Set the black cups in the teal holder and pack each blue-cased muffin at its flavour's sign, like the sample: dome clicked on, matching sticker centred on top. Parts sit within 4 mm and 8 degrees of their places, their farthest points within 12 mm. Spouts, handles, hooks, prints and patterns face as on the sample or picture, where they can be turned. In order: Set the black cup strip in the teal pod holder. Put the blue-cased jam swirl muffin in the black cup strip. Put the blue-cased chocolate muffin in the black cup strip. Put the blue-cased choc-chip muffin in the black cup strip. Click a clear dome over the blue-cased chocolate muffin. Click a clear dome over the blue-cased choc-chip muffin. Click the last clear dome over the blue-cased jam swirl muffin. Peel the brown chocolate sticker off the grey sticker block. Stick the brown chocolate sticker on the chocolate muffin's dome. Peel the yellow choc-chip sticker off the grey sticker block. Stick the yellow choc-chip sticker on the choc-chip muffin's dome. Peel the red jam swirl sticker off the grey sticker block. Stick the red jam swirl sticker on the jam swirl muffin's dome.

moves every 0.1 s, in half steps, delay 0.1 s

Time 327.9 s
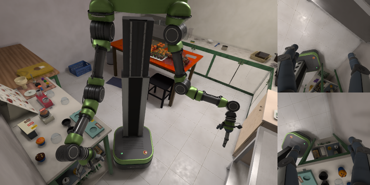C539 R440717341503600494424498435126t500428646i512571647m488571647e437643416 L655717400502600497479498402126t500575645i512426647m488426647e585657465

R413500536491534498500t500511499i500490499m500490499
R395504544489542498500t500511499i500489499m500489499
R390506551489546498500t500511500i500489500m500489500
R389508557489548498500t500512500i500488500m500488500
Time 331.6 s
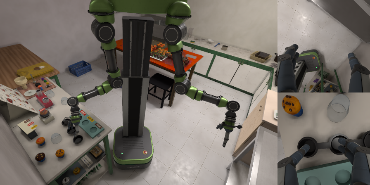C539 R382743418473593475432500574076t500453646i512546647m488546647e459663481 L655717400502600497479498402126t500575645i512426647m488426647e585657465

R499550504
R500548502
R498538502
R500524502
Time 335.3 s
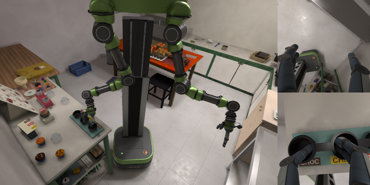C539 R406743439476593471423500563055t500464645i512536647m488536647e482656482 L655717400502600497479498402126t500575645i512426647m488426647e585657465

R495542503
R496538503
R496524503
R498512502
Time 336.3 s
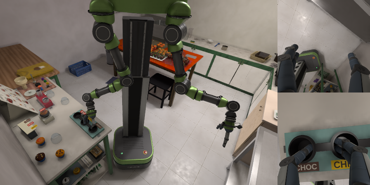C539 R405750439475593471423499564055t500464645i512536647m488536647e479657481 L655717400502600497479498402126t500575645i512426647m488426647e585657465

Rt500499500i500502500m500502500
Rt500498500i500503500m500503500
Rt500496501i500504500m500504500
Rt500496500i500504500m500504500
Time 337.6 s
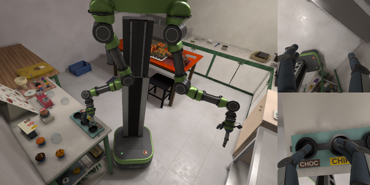C539 R403741439475592471424500565065t500459645i512541647m488541647e482656482 L655717400502600497479498402126t500575645i512426647m488426647e585657465

R378462441495516505500
R369474435493518505500
R366482431493520505500
R364486431493520505500
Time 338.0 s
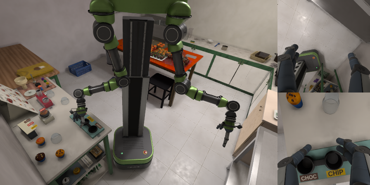C539 R387734430470591471430500572065t500459645i512541647m488541647e470660482 L655717400502600497479498402126t500575645i512426647m488426647e585657465

R364490431493520507500
R364492431493520507500
R366494433495520507500
R364496433495518507500
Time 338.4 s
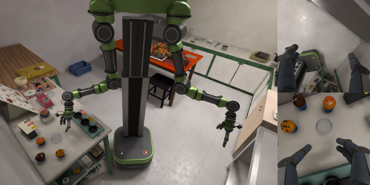C539 R365733419464589472438500579065t500459645i512541647m488541647e453663478 L655717400502600497479498402126t500575645i512426647m488426647e585657465

R364500433495518507500
R366504433495518507500
R373510436495518507500
R391516444495516507500
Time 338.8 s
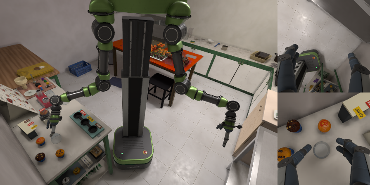C539 R344733408458587474447500585065t500459645i512541647m488541647e434663470 L655716400502600497479498402126t500575645i512426647m488426647e585657465

R416524460497514505500
R448524476
R473516489498506502500
hold
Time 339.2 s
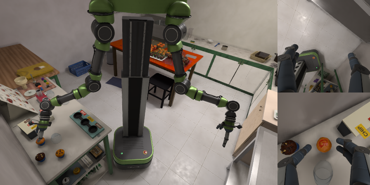C539 R328736400454586476454500589065t500459645i512541647m488541647e420659463 L655716400502600497479498402126t500575645i512426647m488426647e585657465

hold
hold
hold
R502514502
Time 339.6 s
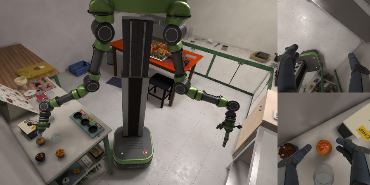C539 R327737400453585476455500589065t500459645i512541647m488541647e419659463 L655716400502600497479498402126t500575645i512426647m488426647e585657465

R504528501
R507542503
R505550503
R503546504
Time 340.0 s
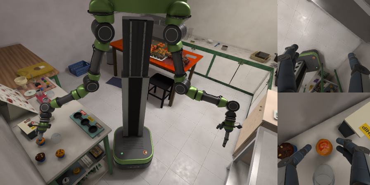C539 R328740400453585476455500589065t500458645i512541647m488541647e418659462 L655716400502600497479498402126t500575645i512426647m488426647e585657465

R500538502
R500524502
hold
hold
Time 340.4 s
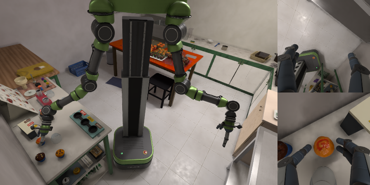C539 R328747400453585476455500589065t500459645i512541647m488541647e414657461 L655716400502600497479498402126t500575645i512426647m488426647e585657465

hold
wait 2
Rt500505501i500496500m500496500
Ri500490500m500489500
Rm500490500
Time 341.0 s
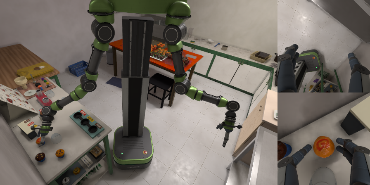C539 R328748400453585476455500589064t500459645i512540647m488541647e414657460 L655716400502600497479498402126t500575645i512426647m488426647e585657465

Rt500505500i500495500m500495500
Rt500505500i500497500m500497500
Rt500504499i500497499m500497499
Rt500504499i500496499m500496499
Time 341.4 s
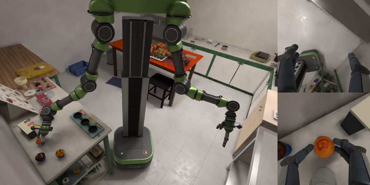C539 R328748400453585476455500589051t500465646i512532647m488533647e414657460 L655716400502600497479498402126t500575645i512426647m488426647e585657465

Ri500496499m500495499
hold
Rt500503500
Ri500498500
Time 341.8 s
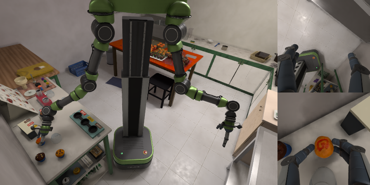C539 R328748400453585476455500589045t500467645i512529646m488530646e414657460 L655716400502600497479498402126t500575645i512426647m488426647e585657465

Rm500497500
Ri500498500
R501488504
R503470504500504500500t500501500i500499500
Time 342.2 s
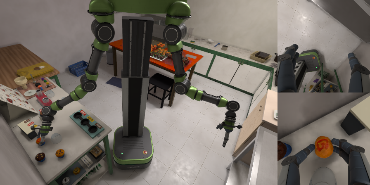C539 R328748400453585476455500589043t500468645i512528646m488529646e414657460 L655716400502600497479498402126t500575645i512426647m488426647e585657465

R506446519500512500500m500498500
R515428544500522500500
R527424576500534500500
R539432604500542500500t500501500
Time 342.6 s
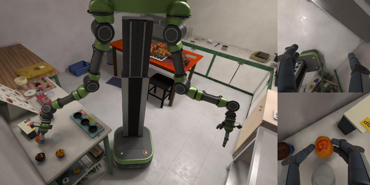C539 R329741402452585479459500591044t500468646i512528646m488529647e420659463 L655716400502600497479498402126t500575645i512426647m488426647e585657465

R553446622500546500500
R561460631500546500500
R567470631500548500500
R573480630500548502500m500499500
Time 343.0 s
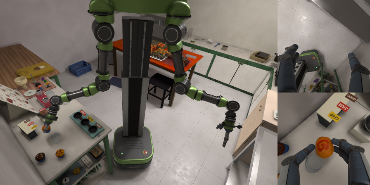C539 R336732420449585490482500598044t500467646i512528646m488529647e439664472 L655716401502600497479498402126t500575645i512426647m488426647e585657465

R580486627500548502500
R588492623500548502500
R593494618500548500500
R600498613500548500500
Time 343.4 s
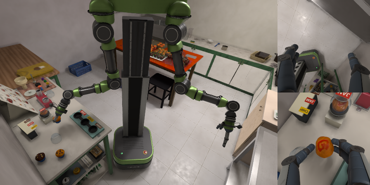C539 R348729440448585504508500600044t500467646i512528646m488530647e459663479 L655716400502600497479498402126t500575645i512426647m488426647e585657465

R604502604500546500500
R605510595502544500500
R593518577502540500500
R571528557502532500500
